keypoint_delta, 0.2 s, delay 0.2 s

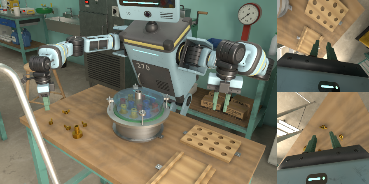R -426 564 1014, 1 100 0, -28 0 96, 44. L 302 429 772, -1 100 0, 95 1 -32, 25. Base. Camera 1522, 1 43 90, 100 -1 0

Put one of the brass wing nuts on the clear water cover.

R492537501498501500498501500 L500500500 B500500500
